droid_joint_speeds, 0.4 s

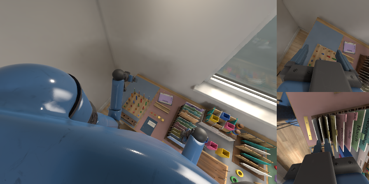R joints 7 -23 127 0 -105 -89, 288 -242 921, 0 0 -100, 99 -14 0, 14. L joints 16 2 129 9 -97 -3, 510 300 1084, 57 0 -82, 13 -99 9, 94. Torso joints 785. Base. Camera 92 29 1695, 47 22 -86, 43 -90 0

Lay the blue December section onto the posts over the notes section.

[0.00, -0.01, -0.10, 0.00, 0.12, 0.00, 0.85, 0.00, 0.00, 0.00, 0.00, 0.00, 0.00, 0.00, 0.000, 0.000, 0.000, 0.000]
